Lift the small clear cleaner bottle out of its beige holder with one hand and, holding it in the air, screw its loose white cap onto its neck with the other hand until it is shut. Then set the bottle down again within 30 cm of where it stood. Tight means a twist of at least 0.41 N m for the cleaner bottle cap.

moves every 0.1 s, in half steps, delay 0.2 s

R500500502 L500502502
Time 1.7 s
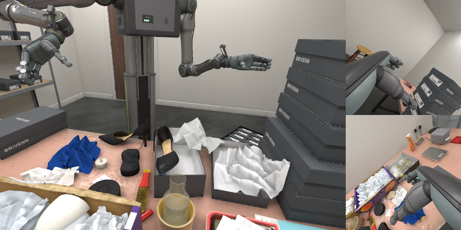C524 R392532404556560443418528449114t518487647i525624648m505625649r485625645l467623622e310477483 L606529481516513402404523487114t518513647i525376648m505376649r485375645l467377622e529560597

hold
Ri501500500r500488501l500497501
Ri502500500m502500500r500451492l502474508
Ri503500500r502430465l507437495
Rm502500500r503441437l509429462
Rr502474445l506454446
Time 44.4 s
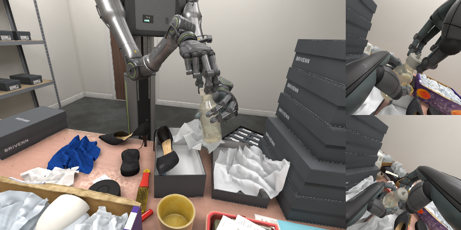C524 R525536383516594470520467408035t512529648i530581649m507583649r488551567l474550561e458540474 L525556375430537439450534579041t519474647i528417649m507411648r488448566l474450560e536522506

Rt503492500i499507500m500507500r500500503l500499502
Rt504490500i499511500m500509500r500500505l501498506
Rt504494500i499507500m500506500r500498505l500498505
Rt503498500i499502500m500502500r500497507l501497504
Rt502501500m500499500l501498504
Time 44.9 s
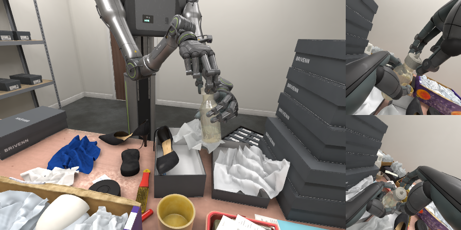C524 R525537383516594470520467408053t515521648i529591649m507592649r488551571l474548564e458540474 L525556375430537439449534579041t519473647i528418649m507411648r488448566l474450560e536523507

R500500502500500498500t501498500i500502500m500501500r500498504 L498498504502500500500
R500500500505498494500t501496500i500505500m500503500r500500503 L497500506506500503500
R498502498511498491500r500500502l500501501 L495500510511500505500
R496502496515498488500l500501501 L494500513517500510500
R496502496520498484500m500501500l500501501 L493500513523500513500
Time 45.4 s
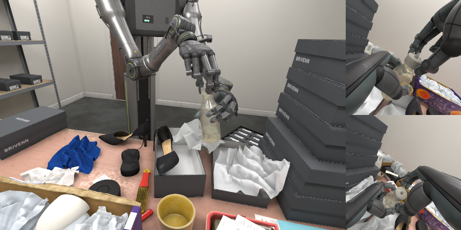C524 R525537383518594471520468407059t518518648i529594649m507594649r488548578l475545569e458540474 L525556375429537440449532580041t519473647i528418649m507411648r488448566l474450560e535523507

R497500494524496483500 L492500515527500515500
R499500494526496481500 L490500517530500515500
R497500492526496481500 L492500517530500515500
R496500496522496482500 L494502515527500513500
R496500498515498488500 L497500512517500510500
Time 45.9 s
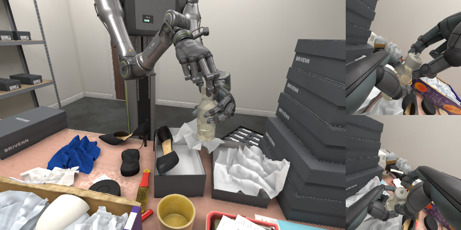C524 R525537382529595487519481404061t518516648i528596649m507596649r488548578l474547570e452538465 L523557378426540447447512584041t519473647i528418649m507411648r488448566l474450560e533527510

L497500508510500505500
hold
hold
hold
hold
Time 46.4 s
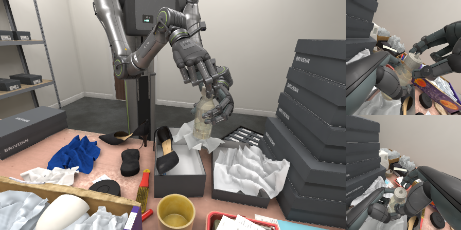C524 R525537381536593496519488402061t518516648i528596649m507596649r488548578l474547570e448537459 L523557380423542451446500584041t519473647i528418649m507411648r488448566l474450560e532528511

hold
L500500502
hold
hold
hold
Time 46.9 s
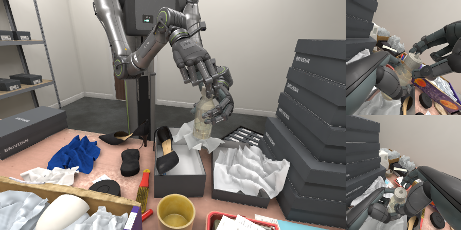C524 R525537381536593496519488402061t518516648i528596649m507596649r488548578l474547570e448537459 L523557380423541451446500584041t519473647i528418649m507411648r488448566l474450560e532528511

R504500504t500503500i500497500m500497500
R505498507t500505500i500495500m500495500 L500500500498500498500
R507498509i500495500m500495500 L502500500496500496500
R505498509t500504500i500498500m500498500
R503498506t501515498i499493499m500493498r500500498l501500498 L502498502
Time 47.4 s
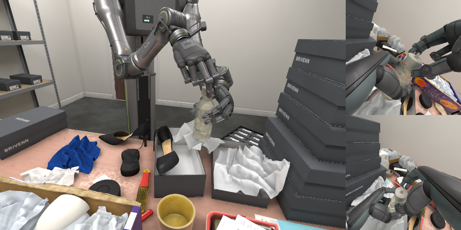C524 R525537382536593496519488402055t518520648i528592649m507592649r488548578l474547570e448537459 L523557380423542451446501584041t519473647i528418649m507411648r488448566l474450560e532528511

Rt500501500i500499500m500499500r500500501l500500501
Rt500506499i500495499m500496499r500500499l500500499
Rt499496501i500500501m500500501r500500501l500500501
Rt499501501i500496501m500496501
Rt499501501i500497501
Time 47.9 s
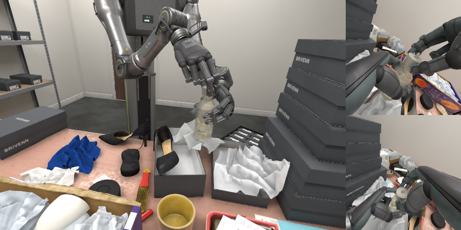C524 R526537382536593496519488402041t518527647i528587649m507587648r488548578l474547570e449537460 L523557379424542450446502584041t519473647i528418649m507411648r488448566l474450560e533527511

Rt500504500i500494500m500495500
Rt500504500i500493500m500494500
Rt500504500i500498500m500499500
Rt501508498i499495498m500497498
Rt502524493i498488496m500489495r500500497l501501498
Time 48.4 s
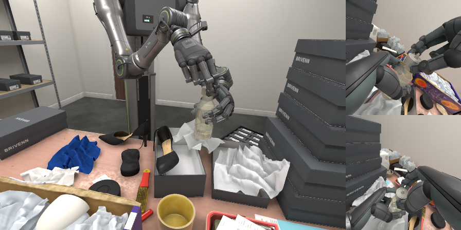C524 R526537382536593496519488402036t518528648i528582650m507582650r488548579l474546570e449537460 L523557380424542450446502584041t518473647i528418649m507411648r488448566l474450560e532528511

Rt504537486i498480493m499482492r500500496l501501497
Rt504540484i498478493m499480492
Rr500500496l500500497
Rm500481493l500500497
Ri496478493r500500497
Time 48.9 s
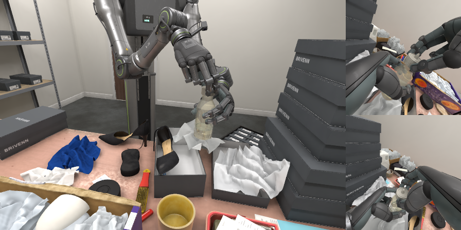C524 R526537382536593496519489402031t518532647i529581649m506581648r488548575l475547568e449537460 L523557379424542450446503584041t518473647i528418649m507411648r488448566l474450560e532527511

Rr500501497l501501497
hold
Rr500501497l500501497
L500500504500500500500
Rr499501498
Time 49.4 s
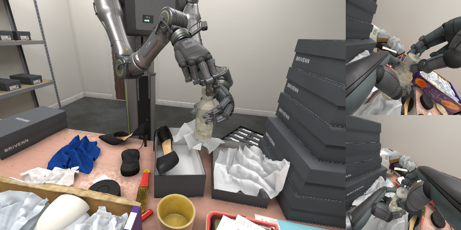C524 R526537382535593496519489402032t518532647i528581649m507581648r489548570l475548563e449537460 L523557379424542450446503584041t518473647i528418649m507411648r488448566l474450560e532528511

Rr499501498l500501499
R500498502
hold
Rr500502499
hold
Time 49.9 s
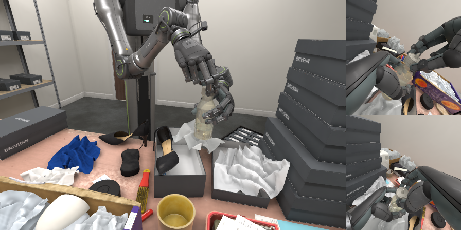C524 R526537382535593496519489402032t518532647i528581649m507581648r488550567l474550561e449537460 L523557380424543450446503584041t518473647i528418649m507411648r488448566l474450560e532528511

hold
Lt500480495i499509498m500510497
Lt500499500i500501500m500501500
Lt500501500i500499500m500499500
hold
Lt500500499i499500500
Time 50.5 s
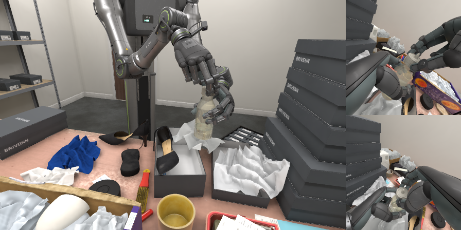C524 R526537382535593496519489402032t518532647i528581649m507581648r488551567l474550561e449537460 L523557379424543450446502584044t518475648i528417649m508410648r488448567l474450560e532528511

Lm500499500
Lt500504500i500495500m500496500r500500501
Lt500510501i500488500m500490500r500500504l500501502
Lt499513501i500483500m500489501r500503507l501502506
Li500488500m500491500r501505506l501502504
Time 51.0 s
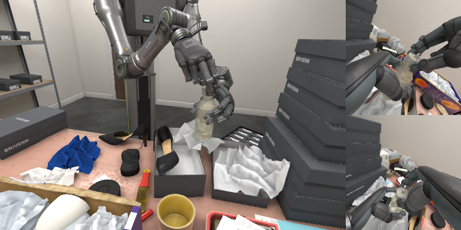C524 R526537382535593496519489402031t518532647i528581649m507582648r488551567l474550561e449537460 L523557380424542450446502584051t518478647i528413649m508406649r488449567l474451560e532528511

Li500495500m500497500r500502506l501502506
Lt500501500r500501506l501501505
L504498504t500502500i500499500m500499500r500499506
L509498509t500505500i500495500m500495500
R498500502 L524496519t500506500i500494500r500500503l500500501
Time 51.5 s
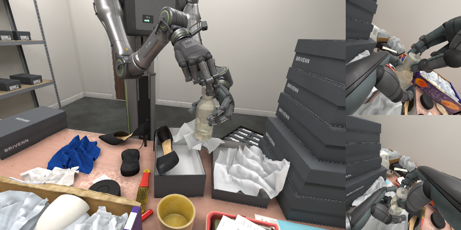C524 R526537382536593496519488402031t517532647i528581649m507582648r488551567l474550561e449537460 L523557380424542450446502584074t517490648i528399649m508397649r488452577l475454569e532528511

R494498499 L541494531r500500501l500500501
R487498494 L554490540m500499500r500500499
R477498487 L562488543r500500498
R471500475 L556490540
R466502458 L541494531
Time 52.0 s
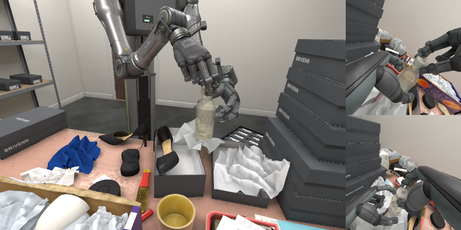C524 R525536381536593496519488402031t517532647i528581649m507582648r488551567l474550561e448537459 L530556384424543450446502584086t517496648i528393649m508392649r488452580l475454571e535531515

R465502438 L526496519m500501500
R462504421
R462504409
R462504403500500498500 L500500504
R465504402
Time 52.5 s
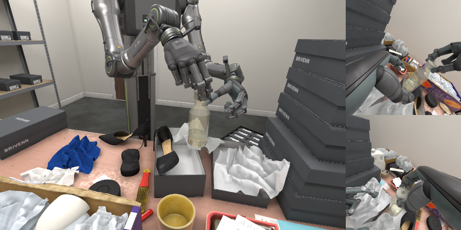C524 R518537370535593496519489402031t517532647i528581649m507582648r488551567l474550561e441534451 L538555389424542450446502584086t517496648i528393649m508392649r488452579l475454571e539534519

R465502402
R465504402
R465502402
R465504402
R464506406
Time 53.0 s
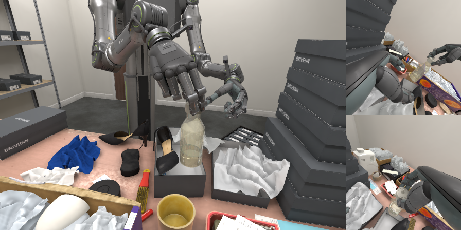C524 R511538348536593497519489402031t517532647i528581649m507582648r488551567l474550561e433524437 L538555389424542450446502584085t517496648i528393649m508393649r488452579l475454571e539534520

R469512416
R475522435
R479532451
R484540464
R489538475
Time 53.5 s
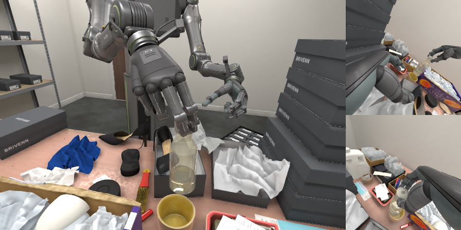C524 R504541330536593497519489402031t517532647i528581649m507582648r488551567l474550561e431512427 L537555389424542450446502584085t517496648i528393649m508393649r488452579l475454571e539534520

R492530483
R495518491
hold
hold
hold
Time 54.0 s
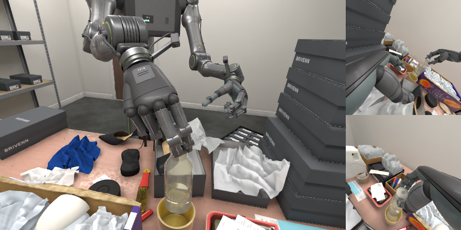C524 R502548324536593497519489402031t517532647i528581649m507582648r488551567l474550561e432509425 L537555389424542450446502584085t517496648i528393649m508393649r488452579l475454571e539534520

hold
hold
R502506502500500502500
R502514502502500502500
R504530502504500504500
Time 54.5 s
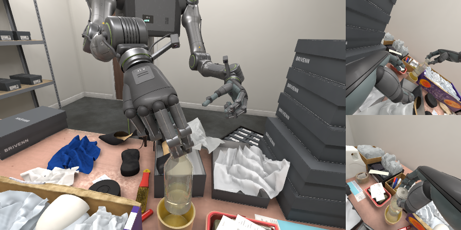C524 R502548324536593496519489402031t517532647i528581649m507582648r488551567l474550561e432509425 L537555389424542450446502584085t517496648i528393649m508393649r488452579l475454571e539534520

R502544502506500505500
R502560502
R502570502
R502574504
R500570504
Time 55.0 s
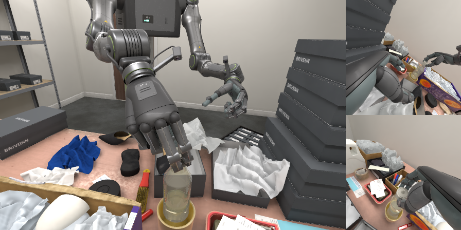C524 R502557324534594499519492402031t517532647i528581649m507582648r488551567l474550561e435507424 L537555389424542450446502584085t517496648i528393649m508393649r488452579l475454571e539534520

R498554504
R498538504
R500524504
R500514504
hold
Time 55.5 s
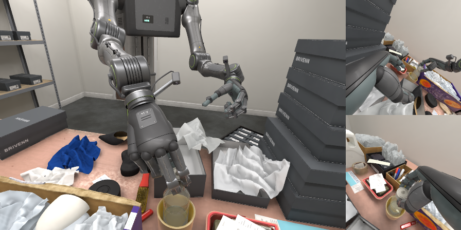C524 R502569324534594499519492402031t517532647i528581649m507582648r488551567l474550561e439505425 L537555389424542450446502584085t517496648i528393649m508393649r488452579l475454571e539534520

hold
hold
Rt503530489i497483495m500486495
R500502504t501511498i499494499m500495499
Rt500499500i500501500m500500501
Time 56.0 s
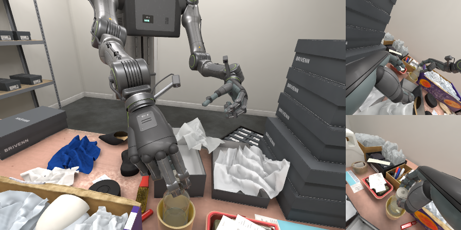C524 R502570324534594499519492402031t518532647i528581649m507582648r488551567l474550561e441504424 L537555389424542450446502584085t517496648i528393649m508393649r488452579l475454571e539534520

Rm500501500
Ri500501500
Rt500500499i500501500m500501500
Rt500498500i500503500m500503500
Rt500492500i500507500m500507500r500498503l500498502
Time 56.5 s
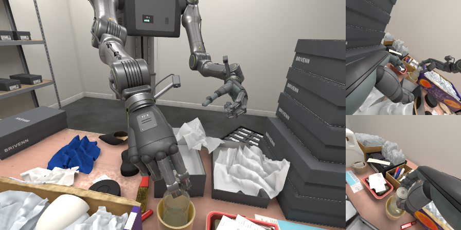C524 R502571324534594499519492402036t518529648i529583649m507584649r488551567l474550561e441504424 L537555389424542450446502584085t517496648i528393649m508393649r488452579l475454571e539534520

Rt500491501i500507500m500509500r500499504l501497504
R500498504500500500500t500494500i500504500m500505500r500496506l501498507
R500496504t500499500m501501500r500499507l500500505
R500490504t500498500i500502500m501502500r500499505l500500503
R500482504m500501500r500501504l500500502
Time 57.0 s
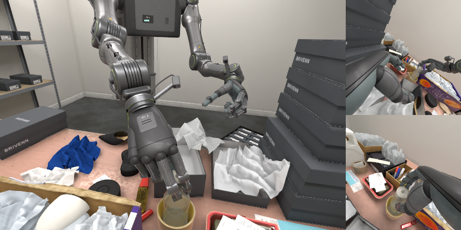C524 R502571324534594499519492402052t517521648i529591649m507592649r488548572l475547566e441504424 L537555389424542450446502584085t517496648i528393649m508393649r488452579l475454571e539534520

R500466504r500500503l500500502
R497452506
R492440515l501500501
R487434529
R479434546l501499501
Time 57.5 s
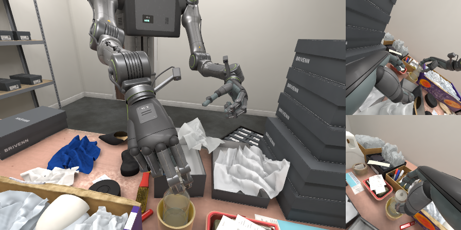C524 R502565324534594499519492402055t517519648i529592649m507593649r488548578l474547570e439506425 L537555389424542450446502584085t517496648i528393649m508393649r488452579l475454571e539534520

R474436555
R471436565
R468436569
R471440565
R476454552
